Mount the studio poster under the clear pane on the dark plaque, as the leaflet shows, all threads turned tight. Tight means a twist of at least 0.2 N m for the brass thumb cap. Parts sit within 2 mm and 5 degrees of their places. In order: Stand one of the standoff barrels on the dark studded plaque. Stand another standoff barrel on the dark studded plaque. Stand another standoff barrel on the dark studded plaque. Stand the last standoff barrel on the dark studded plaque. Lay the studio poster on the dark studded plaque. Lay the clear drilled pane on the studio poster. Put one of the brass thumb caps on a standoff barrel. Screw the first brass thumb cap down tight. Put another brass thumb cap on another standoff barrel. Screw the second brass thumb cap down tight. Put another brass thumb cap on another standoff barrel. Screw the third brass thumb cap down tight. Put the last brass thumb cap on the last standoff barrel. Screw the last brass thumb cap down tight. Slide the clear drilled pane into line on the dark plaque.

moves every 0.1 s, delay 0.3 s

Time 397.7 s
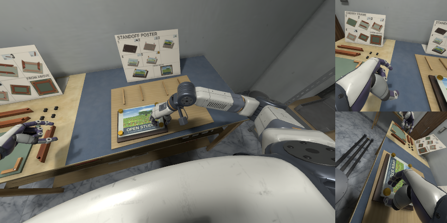C556 R492629318500600500400500494039t515520624i524573625m506574625r490540566l479539559e597594313 L379611298548577542566500425038t511491624i521412625m505464572r491466563l480465559e369528192 E485556

R500504500
hold
hold
hold
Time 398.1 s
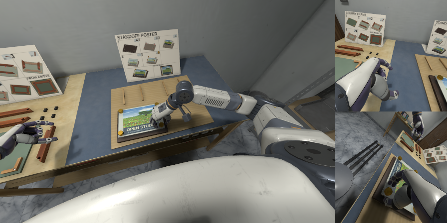C556 R492632318500600500403500477039t515520624i524573625m506574625r490540566l479539559e595594314 L379611298548577542566500425038t511491624i521412625m505464572r491466563l480465559e370528192 E485556

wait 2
Rt500511500i500488500m500489500
R501500500
Rt500511500i499487500m500488500
Rt500504500m500495500
Rt501504499i499496499m500498499
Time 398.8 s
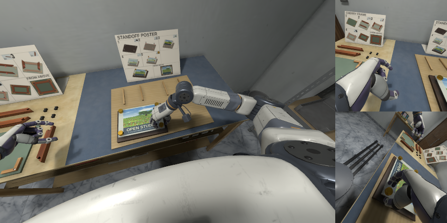C556 R492632318500600500403500477035t515522624i524572626m506572625r490540566l479539559e595594314 L379611298548577542566500425038t511491624i521412625m505464572r491466563l480465559e369528192 E485556

Rt502517494i498491496m500493496r500500498l500501498
Rt503528488i498486494m499487493r500500497l500500497
Rt504531487i497484494m499486493
Ri497483494m499485493r500500497l501500498
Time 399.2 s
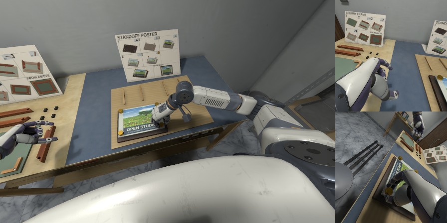C556 R493632318500600500403500477020t515528625i524562626m506563626r490540566l479539559e596594314 L379611298548577542566500425038t511491624i521412625m505464572r491466563l480465559e370528192 E485556

Rr500500497l501501498
Rl501501498
Rr500500497l500500498
R500500500500503500500t504530487m500486494l500500498
R500500500500509500500
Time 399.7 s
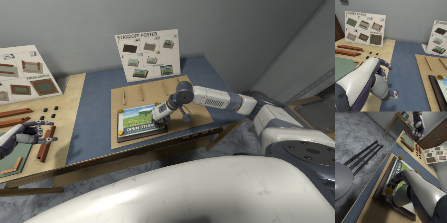C556 R493632318500600500403500477017t515531624i524562625m506562625r490540562l479539556e596594314 L379611298548577542566500425038t511491624i521412625m505464572r491466563l480465559e369528192 E485556

R500499500500513500500r500501498l500501498
R500499500500515500500
R499500501501516500500
R500499501501516499500t507530487m498484493r499501499l500501499
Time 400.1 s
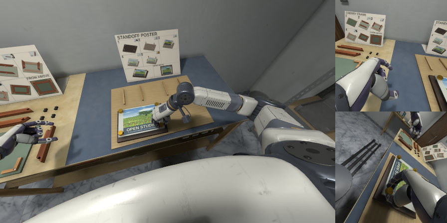C556 R493632318500600499401499484017t513531624i524561625m507563625r490540559l479540553e596594313 L379611298548577542566500425038t511491624i521412625m505464572r491466563l480465559e370528192 E485556

R500499501500513499500
R500500502500507500500
Rt509531487i498485494r500501499
hold
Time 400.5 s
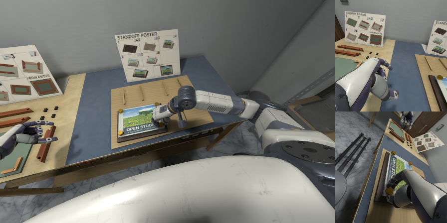C556 R493632318500600500400500505016t511531624i524560625m506563625r490541557l478541551e597596311 L379611298548577542566500425038t511491624i521412625m505464572r491466563l480465559e369528192 E485556

hold
R500499500500503499500
R500499500500506499500t509530487m501486493r500501499
R499500500500508500500
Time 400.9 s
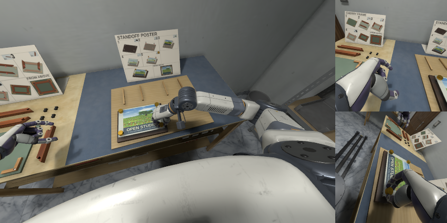C556 R493632318499600500400499509016t512531624i525560625m505562625r490542556l478542551e598596311 L379611299548577542566500425038t511491624i521412625m505464572r491466563l480465559e369528192 E485556

R500500500500508500500t509529488
hold
hold
R499499500500501500500
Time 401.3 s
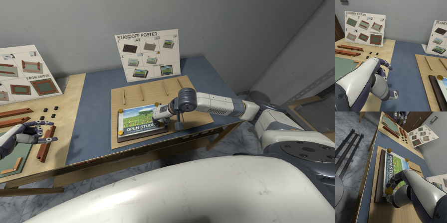C556 R493632318500600500401500516016t512530624i526560625m507562625r490543556l478542551e598597310 L379611298548577542566500425038t511491624i521412625m505464572r491466563l480465559e370528192 E485556

hold
Rt509529488
hold
hold
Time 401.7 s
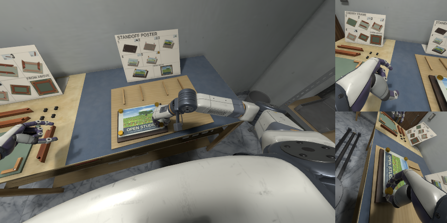C556 R493632318500600500402500520016t513530624i526560625m507563625r490543556l478542551e598597310 L379611298548577542566500425038t511491624i521412625m505464572r491466563l480465559e370528192 E485556

hold
R500499500500504500500t510530488i495486494
R500499500500508500500
R500499500500510500500
R500499500500510500500e498503499
R500499500500507500500
Rt511531487i496484494m498484493
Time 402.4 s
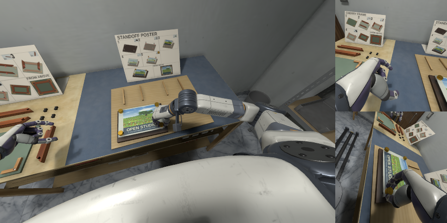C556 R492632318500600500403500524016t514530624i525560625m507563625r490543556l478542551e598598309 L379611298548577542566500425038t511491624i521412625m505464572r491466563l480465559e369528192 E485556

hold
hold
R500499501501503499500
R500499501501506499500
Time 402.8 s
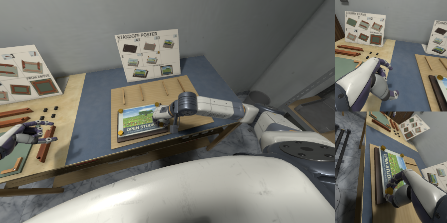C556 R492632318499600500405499533016t515530624i524560625m507563625r490543556l478542551e597599309 L379611298548577542566500425038t511491624i521412625m505464572r491466563l480465559e370528192 E485556

R500500501500508500500t505530487i497485494m500485493
R500500501500508500500
Rt503529488i497486494m501486493
Rt504528489
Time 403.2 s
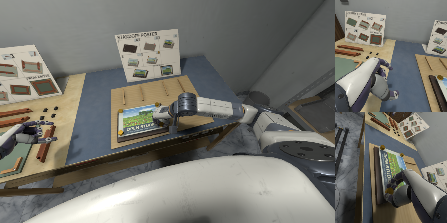C556 R492632318500600500407500536015t518531624i524560625m505562625r490543556l478542551e597600309 L379611298548577542566500425038t511491624i521412625m505464572r491466563l480465559e370528192 E485556

hold
hold
R501499501500505500500
R501499501500508500500
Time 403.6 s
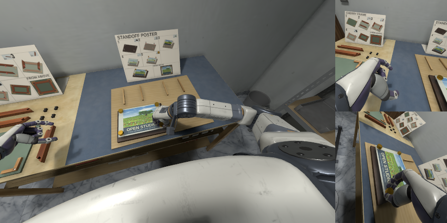C556 R492632318500600500409500542015t518531624i524560625m506562625r490543556l478542551e596601308 L379611299548577542566500425038t511491624i521412625m505464572r491466563l480465559e370528192 E485556

R500499500500510500500t503528488i497487495
R500499501500510500500
R501499501500507500500
hold
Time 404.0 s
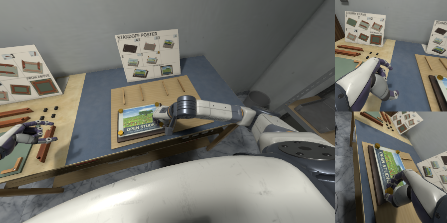C556 R492632318500600500412500548016t517530624i524560625m506562625r490543556l478542551e596602308 L379611298548577542566500425038t511491624i521412625m505464572r491466563l480465559e370528192 E485556

Rt504530488i497486495
R500499500
hold
hold
R500499500500504500500
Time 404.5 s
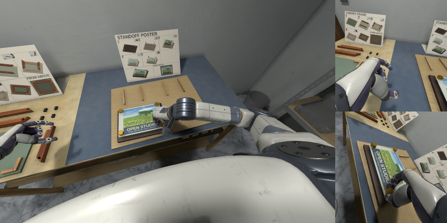C556 R493632318500600500416500554016t516531624i525560625m507563625r490543556l478542551e594604307 L379611298548577542566500425038t511491624i521412625m505464572r491466563l480465559e370528192 E485556

R500499500500508500500t505528489i496487495
R500500500500511500500
R500500501500510500500
R501499501500507500500
hold
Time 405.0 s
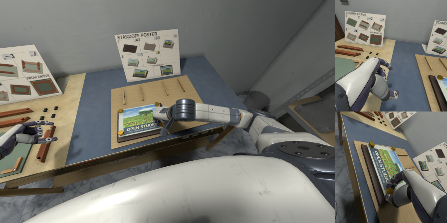C556 R492632318500600500420500559016t515530624i524559625m507563625r490543556l478542551e593605306 L379611298548577542566500425038t511491624i521412625m505464572r491466563l480465559e370528192 E485556

hold
Rt503527489i498489496
hold
hold
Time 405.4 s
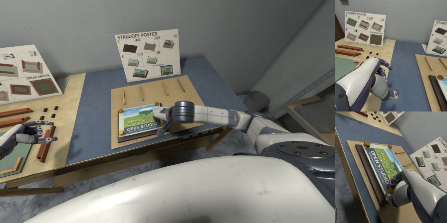C556 R493632318499600500425499566015t516531624i523559625m507564625r490543556l478542551e592607306 L380611298548577542566500425038t511491624i521412625m505464572r491466563l480465559e370528192 E485556

R501499500500504499500
R501499500500508499500
R500499499500510500500
R501499499500510500500
Ri498490496m499483492
hold
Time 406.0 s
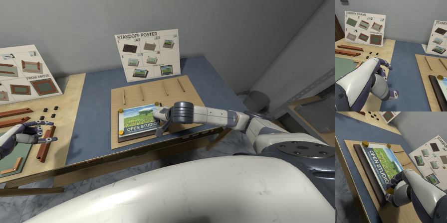C556 R492632318500600500428500569015t515531624i523559625m507564625r490543556l478542551e590608306 L379611298548577542566500425038t511491624i521412625m505464572r491466563l480465559e370528192 E485556

R501499500
Rm498482492
hold
hold
R501499500499505500500
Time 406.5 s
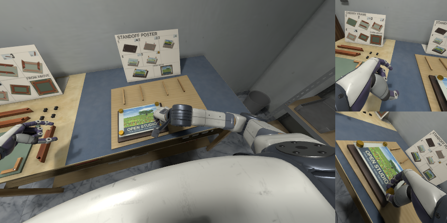C556 R492632318500600501434499575015t514531624i523558625m507565625r490543556l478542551e588610305 L380611298548577542566500425038t511491624i521412625m505464572r491466563l480465559e370528192 E485556

R501499500499508500500e493503501
R501499500500510500500
R501500500500510499500
Ri499492497m499481491
hold
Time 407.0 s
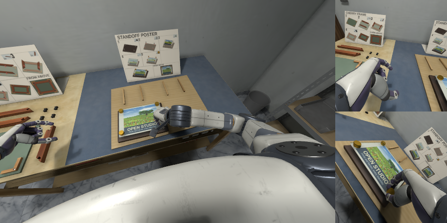C556 R492632318499600500439500579014t514532624i523557624m506565625r490543556l478542551e587610305 L379611298548577542566500425038t511491624i521412625m505464572r491466563l480465559e370528192 E485556

R502499500500501500500
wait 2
R502500500500504500500i498494498
R502500500500507500500
R501500500499509499500
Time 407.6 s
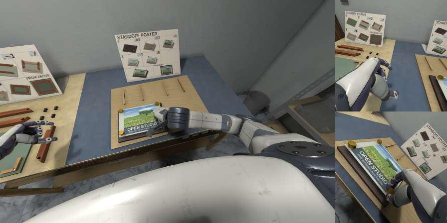C556 R492632318500600500445500584014t513532624i524556624m506565625r490543556l478542551e585612304 L379611298548577542566500425038t511491624i521412625m505464572r491466563l480465559e370528192 E485556

R501500500499509499500t508525489
R502500500500507499500
Rt498519492i499492497m499483494
Rt497512495
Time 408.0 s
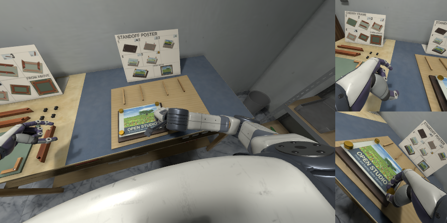C556 R492632318499600500451500587013t514533623i523556624m507565625r490543556l478542551e583613304 L380611298548577542566500425038t511491624i521412625m505464572r491466563l480465559e370528192 E485556

R501500498t498510497m500495499
Rt498506498i498489496m500496499
Rt498502500i498491497m500498500
Rt497498502i498493499m500499501
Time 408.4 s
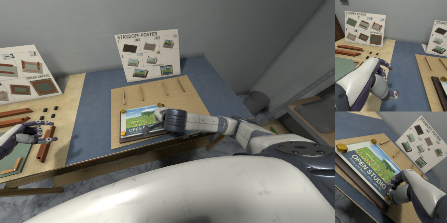C556 R492632319500600501457499590000t520549618i524556625m505552621r490543556l478542551e581614304 L380611298548577542566500425038t511491624i521412625m505464572r491466563l480465559e370528192 E485556

R500501499t497494503i499495499m500501501
R499502500t497493503i499496499m501502501
R498502500t497493503r500500502l500500501
R497501501t496487504i500503500m501506502r500498507l501498506
R497499501t496486504m500505502r500498507
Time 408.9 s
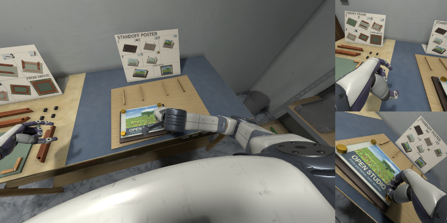C556 R492631319500600501457499590000t519547620i524556626m506552623r490543556l478542551e580614304 L379611298548577542566500425038t511491624i521412625m505464572r491466563l480465559e370528192 E485556

R498498500t496485504
Rt496486503l500500502
Rt496487503r500500502l500500502
R501501499t496488502
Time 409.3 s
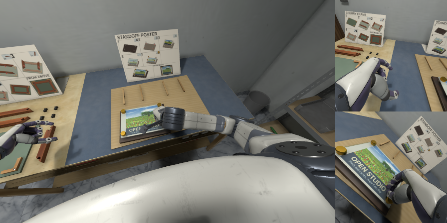C556 R491631320500600500457500590003t517540623i524558626m506558625r490541562l479540556e579614305 L379611298548577542566500425038t511491624i521412625m505464572r491466563l480465559e370528192 E485556

R501501499t495488502r500500502l500500502
R501500499500500500500
R501500499t495489502r500499501
Rr500499501
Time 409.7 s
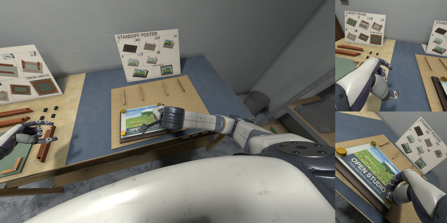C556 R490630320500600501457499590008t517536624i524559626m506558625r490541564l479539558e578614305 L380611298549577542566500425038t511491624i521412625m505464572r491466563l480465559e370528192 E485556

Rt495490501
Rt494491501
hold
R503501498
R504499498t494492501
R504495498499499499500
R503492498t493492501
R503491499
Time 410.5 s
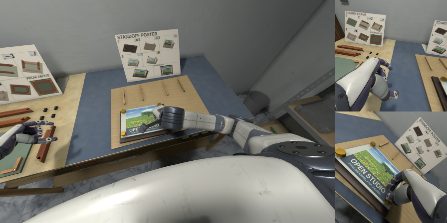C556 R490630320499600501457499590010t516534625i524559626m506558625r490540566l479540559e578614305 L380611298549577542566500425038t511491624i521412625m505464572r491466563l480465559e370528192 E485556

R501493499t500502500
R500496499t504507499
Rt505508499
R500500500t503505499
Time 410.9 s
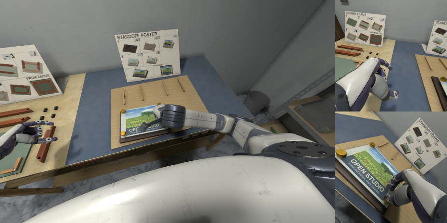C556 R491627320500600500457500590017t510527626i524559626m506558625r490540566l479540559e577614306 L380611298548577542566500425038t511491624i521412625m505464572r491466563l480465559e370528192 E485556

hold
hold
hold
R502500499500494500500t500492500i500508500m500508500
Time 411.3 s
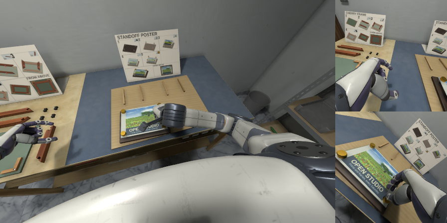C556 R491626319500600500457500590010t514534625i524559626m506558625r490540566l479540559e577614307 L379611298548577542566500425038t511491624i521412625m505464572r491466563l480465559e370528192 E485556

R503500498500486500500t500486500i500514500m500515500
R505500498500479500500i500513500
R505499498500474500500
R505499498500472500500
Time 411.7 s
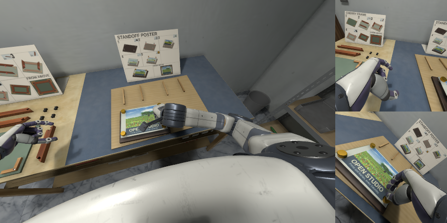C556 R491626319500600500454500589011t515533625i524560626m506560625r490540566l479540559e578613307 L379611298548577542566500425038t511491624i521412625m505464572r491466563l480465559e370528192 E485556

R504500498500471501500
R504500498500471501500
R505500498499472500500
R505500498499473500500
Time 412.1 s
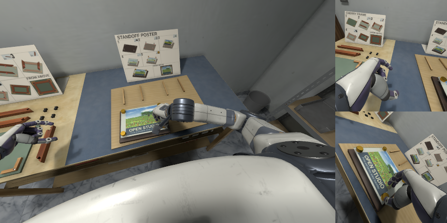C556 R493626319501600501428500569037t515521625i524573626m506573625r490540566l479540559e588607307 L379611298548577542566500425038t511491624i521412625m505464572r491466563l480465559e369528192 E485556

R504501498499475500500
R503501498500481501500
R503501499500488501500
R502501499500493500500e505493502
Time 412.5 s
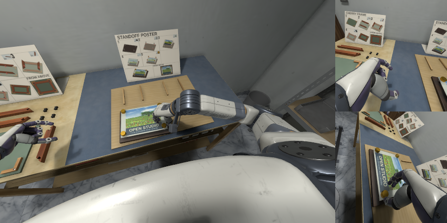C556 R495626318501600500407500537038t514521625i524573626m506573625r490540566l479540559e597600308 L379611298548577542566500425038t511491624i521412625m505464572r491466563l480465559e369528192 E485556

R501501500500496500500
hold
hold
hold
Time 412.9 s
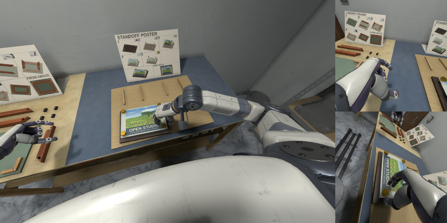C556 R496626317500600501402500518038t514521625i524573626m506573625r490540566l479540559e600596309 L379611298548577542566500425038t511491624i521412625m505464572r491466563l480465559e370528192 E485556

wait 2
L510502504500501500500
L522503508499503500500
L538506514499507500500
L547507518498509501500
